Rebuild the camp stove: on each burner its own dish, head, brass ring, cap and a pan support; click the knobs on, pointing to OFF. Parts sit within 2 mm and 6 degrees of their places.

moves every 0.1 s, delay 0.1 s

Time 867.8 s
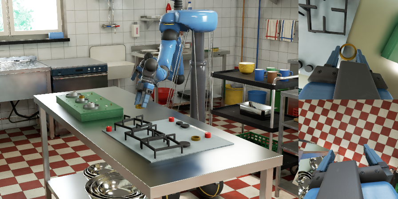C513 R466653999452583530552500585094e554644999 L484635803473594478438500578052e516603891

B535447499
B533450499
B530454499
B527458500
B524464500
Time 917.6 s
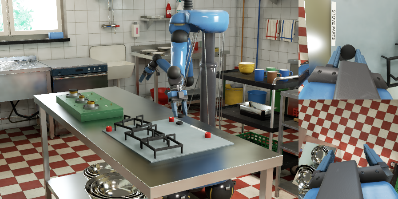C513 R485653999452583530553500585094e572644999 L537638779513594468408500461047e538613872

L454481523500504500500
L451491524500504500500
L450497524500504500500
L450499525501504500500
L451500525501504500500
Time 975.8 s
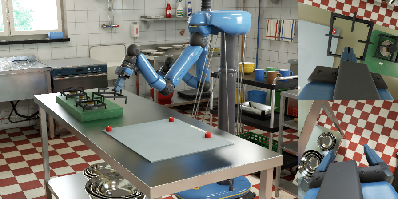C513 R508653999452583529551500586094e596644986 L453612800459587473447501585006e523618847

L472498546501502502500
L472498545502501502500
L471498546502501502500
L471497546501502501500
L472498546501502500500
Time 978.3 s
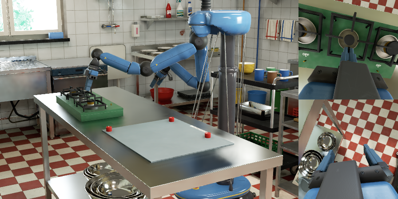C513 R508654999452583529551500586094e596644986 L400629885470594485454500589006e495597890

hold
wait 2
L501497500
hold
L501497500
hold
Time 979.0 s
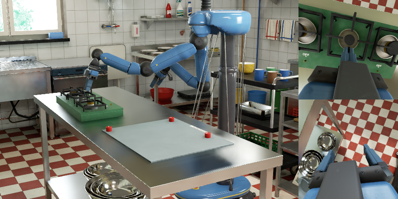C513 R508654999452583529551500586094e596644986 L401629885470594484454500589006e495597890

hold
L502499500
L502500500
L502502500
L501502500
L501504501
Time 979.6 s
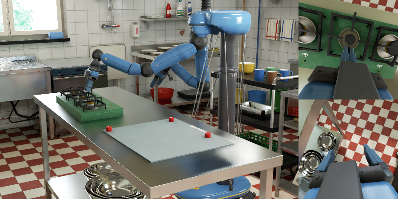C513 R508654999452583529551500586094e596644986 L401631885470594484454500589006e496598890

L500504501
L501506500500500501500
L501505500
hold
hold
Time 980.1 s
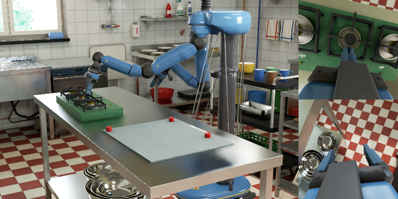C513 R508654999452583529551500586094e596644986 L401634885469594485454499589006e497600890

hold
L500499500500500500513
hold
hold
hold
L501498500
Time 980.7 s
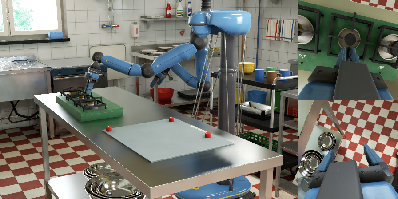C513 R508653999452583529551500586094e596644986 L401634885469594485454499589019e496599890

L501493500
L501487499
L501482498
L503484492500501500522
L507491483500502500500
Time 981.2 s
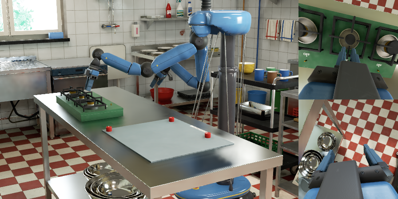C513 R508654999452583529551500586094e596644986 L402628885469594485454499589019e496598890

L511497471500503500500
L514500460500503500500
L517500454500504500500
L519500451500504500500
L519500451500504500500
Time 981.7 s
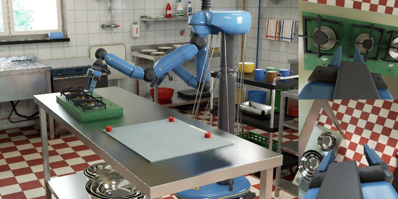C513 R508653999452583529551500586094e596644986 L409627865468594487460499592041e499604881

L519500451500504499500
L519500451500504499500
L519500450500504500500
L519500450499504500500
L519500450499504500500
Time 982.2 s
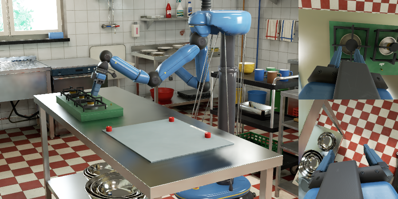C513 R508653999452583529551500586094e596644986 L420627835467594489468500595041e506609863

L519499451500504500500
L519499451500504500500
L519499451500504500500
L519500450500504500500
L519500450500505500500
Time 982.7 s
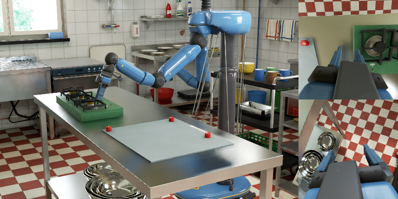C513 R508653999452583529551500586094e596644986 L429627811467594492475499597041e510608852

L519499450500505500500
L519500450499504500500
L519500451499504500500
L519505452500504500500
L518512452500503500500
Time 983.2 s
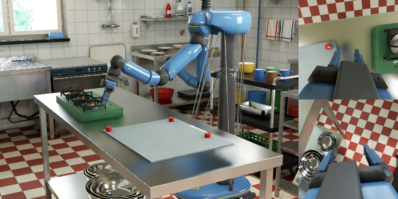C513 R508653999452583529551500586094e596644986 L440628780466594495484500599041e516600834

L516522457500503500500
L514531464499503500500
L510535475499502500500
L505532486
L502524495
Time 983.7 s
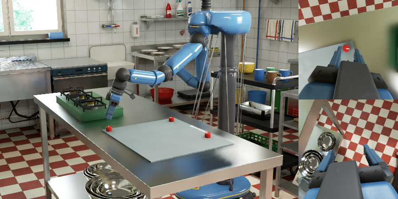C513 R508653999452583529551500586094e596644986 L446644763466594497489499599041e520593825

L501514499
L500506500500500500500
hold
hold
L500500500
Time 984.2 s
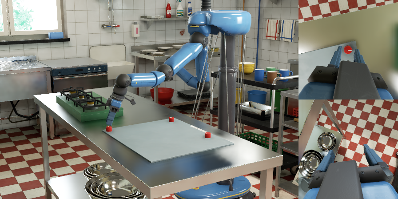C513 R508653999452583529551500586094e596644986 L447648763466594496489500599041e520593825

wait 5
L500500500
hold
hold
L499504501
L498508501
L499511501
L500511500
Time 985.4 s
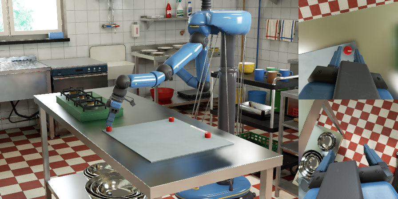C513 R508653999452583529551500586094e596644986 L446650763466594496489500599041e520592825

L500511500
L500508500
L500505500
L500502500
hold
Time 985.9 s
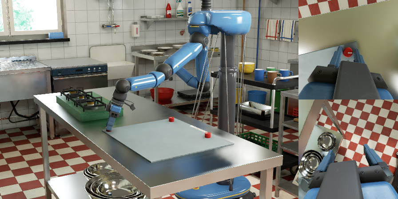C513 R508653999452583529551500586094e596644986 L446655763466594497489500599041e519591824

hold
L500500500500500500460
hold
hold
hold
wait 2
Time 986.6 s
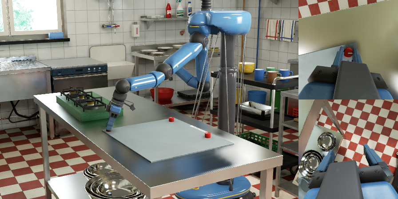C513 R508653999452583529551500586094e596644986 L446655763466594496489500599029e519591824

L500496500
L500491501
L499480506500498500500
L498467514500495500500
L496459522500492500500
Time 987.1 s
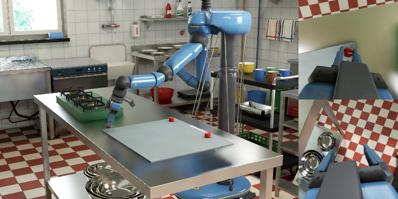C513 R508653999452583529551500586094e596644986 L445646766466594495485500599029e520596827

L494457530500489500500
L492460535500486500500
L491464540501484500500
L490473543501483500500
L490485545500482499500
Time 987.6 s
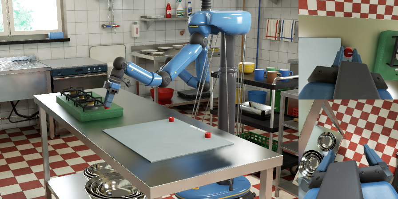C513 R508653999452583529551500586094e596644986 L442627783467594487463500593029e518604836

L490495547500482499500
L490499547501482500500
L490499547500482501500
L490499547500481502500
L490500546500482503500
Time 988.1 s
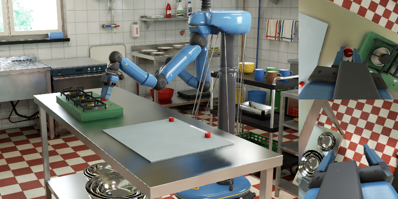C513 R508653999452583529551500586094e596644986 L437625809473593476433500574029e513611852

L490500545499482505500
L490500544499482506500
L490499544500483507500
L490499544501483508500
L490499543502483508500
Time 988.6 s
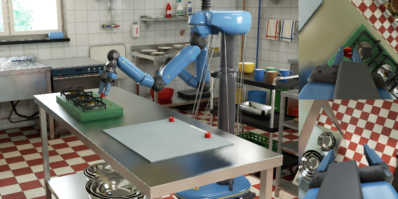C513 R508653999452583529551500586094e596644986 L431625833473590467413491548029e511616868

L490499543504484508500
L490500544505484508500
L490500544505484507500
L490500545506484507500
L490500546507483506500
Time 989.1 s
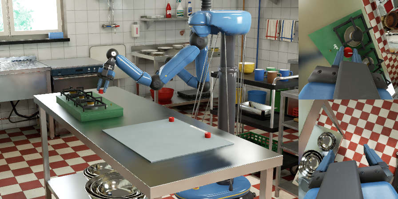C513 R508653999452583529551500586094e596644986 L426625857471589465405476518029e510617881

L491500547508483504500
L491500547508484502500
L491500546508484501500
L492500542507485501500
L494500537506487500500
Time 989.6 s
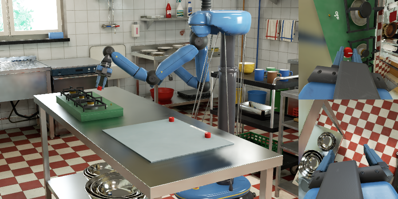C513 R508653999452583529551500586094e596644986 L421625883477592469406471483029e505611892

L495500529505490500500
L496500521504492500500
L499505514502495496500
L501513507500498491500
L502519502499499487500
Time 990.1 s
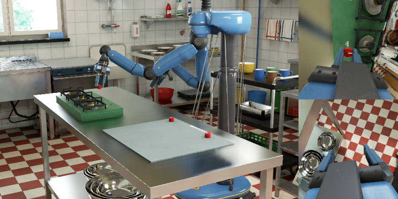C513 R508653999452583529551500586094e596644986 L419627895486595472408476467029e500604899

L503521500498500484500
L504517499497500485500
L503510500498500489500
L503505500499500493500
hold
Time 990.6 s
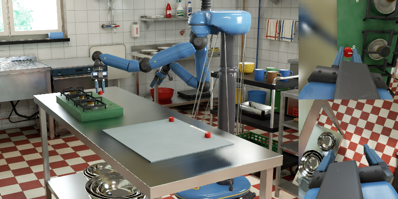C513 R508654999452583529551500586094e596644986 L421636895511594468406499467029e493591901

hold
hold
hold
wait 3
L500504499
L501508499
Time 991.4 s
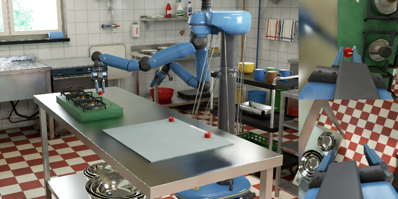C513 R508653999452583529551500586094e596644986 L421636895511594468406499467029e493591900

L501509499
L500508500
L500507500
L500506500
L500506500
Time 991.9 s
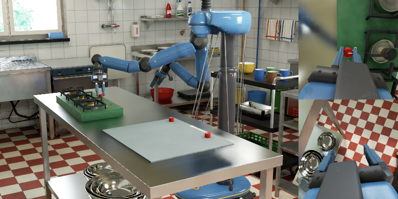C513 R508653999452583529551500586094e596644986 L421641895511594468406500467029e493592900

L500505500
L500504500
hold
hold
hold
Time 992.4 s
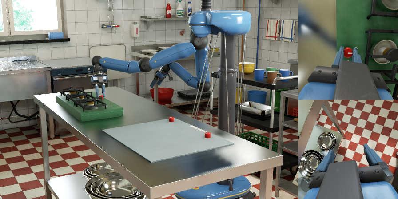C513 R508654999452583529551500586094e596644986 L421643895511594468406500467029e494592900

L500502500500500500500
L500506500
L501511499
L501514498
L502518498
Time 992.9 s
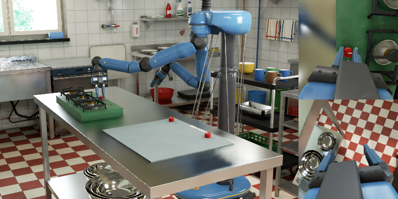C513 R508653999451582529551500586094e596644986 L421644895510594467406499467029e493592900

L502522498
L502523498
hold
hold
hold
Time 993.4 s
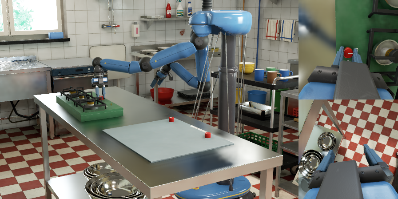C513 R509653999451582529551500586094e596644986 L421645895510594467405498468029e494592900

L501512498
L500507499
L500502500
L500498500
L500497500
hold
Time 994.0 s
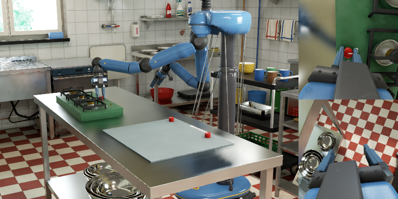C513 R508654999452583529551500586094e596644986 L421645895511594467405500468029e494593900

hold
L500498500
L500499500500499500512
hold
hold
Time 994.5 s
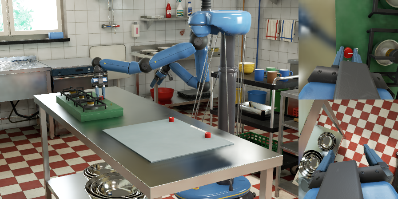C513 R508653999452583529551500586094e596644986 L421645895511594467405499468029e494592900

hold
hold
L501501500
L501500500
L500495500
L500488500501500502500
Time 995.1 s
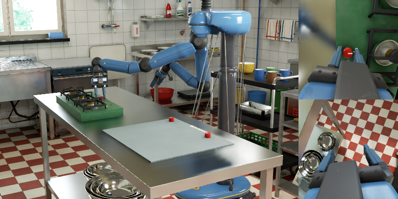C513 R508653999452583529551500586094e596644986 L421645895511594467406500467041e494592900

L498480500501500508500
L498478499502500513500
L500483497503501516500
L503491493503500518500
L509497486502500518500
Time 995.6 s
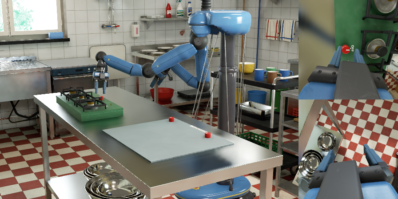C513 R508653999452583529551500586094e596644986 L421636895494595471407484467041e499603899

L516499479502500517500
L525500470501501512500
L532500463500501508500
L536500459499500505500
L537500459498500504500
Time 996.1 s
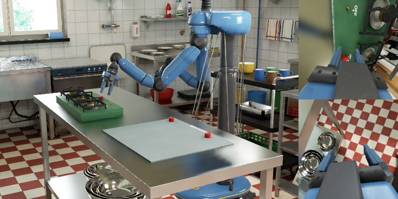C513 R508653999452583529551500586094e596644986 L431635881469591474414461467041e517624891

L537499459497500502500
L537499459497500501500
L537500459497500501500
L537500458496500500500
L537500458496500499500
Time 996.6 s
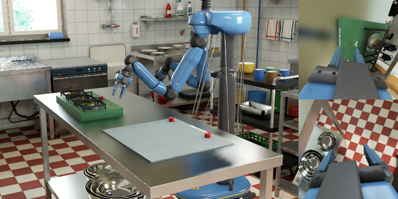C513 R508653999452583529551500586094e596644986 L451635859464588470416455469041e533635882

L538500459496500499500
L538500459496500499500
L538500459496500498500
L538500459496500498500
L538499459495500497500
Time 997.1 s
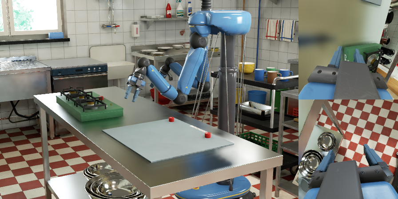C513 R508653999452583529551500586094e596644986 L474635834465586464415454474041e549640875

L538499459495499496500
L538500459496499496500
L538501458496499495500
L538500458496500495500
L538499459497500495500
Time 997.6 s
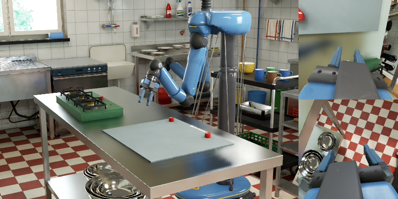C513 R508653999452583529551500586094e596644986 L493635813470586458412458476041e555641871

L539499459498499494500
L539500459498499494500
L539500460498499494500
L539500460499499494500
L539499460500500494500
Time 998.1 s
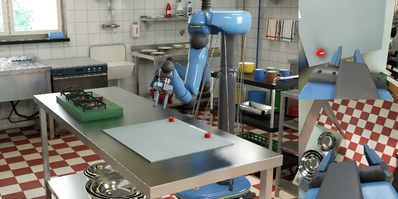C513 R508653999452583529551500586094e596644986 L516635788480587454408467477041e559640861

L538500460501500494500
L538500460501499494500
L539500460501499495500
L539500460502500495500
L538500461503500495500
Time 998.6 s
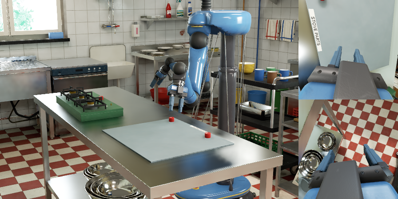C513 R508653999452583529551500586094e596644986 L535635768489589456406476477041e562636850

L538500461503500496500
L538500461504500496500
L538500461505500496500
L537502463506500496500
L536505465508500497500
